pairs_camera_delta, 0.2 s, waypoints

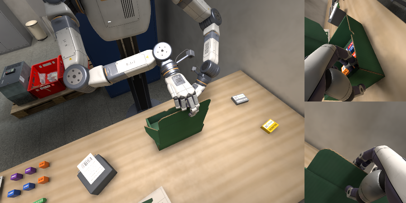R 135 30 521, 26 84 47, 31 39 -87, 30, tips 15 24 124, 23 69 125, 6 69 125, -10 40 66, -21 39 60. L 203 28 784, 11 82 56, 91 -31 29, 30, tips 15 -25 124, 24 -69 125, 6 -69 125, -10 -40 66, -22 -39 60. Base. Camera 726, -11 -60 -79

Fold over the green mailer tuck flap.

R: position x=-1 y=+0 z=-1 grip=-1 thumb thumb_x=+0 thumb_y=+0 thumb_z=+0 index index_x=+0 index_y=+0 index_z=+0 middle middle_x=+0 middle_y=+0 middle_z=+0 ring ring_x=+0 ring_y=+0 ring_z=+0 little little_x=+0 little_y=+0 little_z=+0 | L: position x=-1 y=+0 z=+0 grip=+1 thumb thumb_x=+0 thumb_y=+1 thumb_z=+0 index index_x=-1 index_y=+0 index_z=+0 middle middle_x=+0 middle_y=+1 middle_z=+0 ring ring_x=+0 ring_y=+0 ring_z=+1 little little_x=+1 little_y=+0 little_z=+0 | base forward=+0 left=+0 turn_left=+0.0
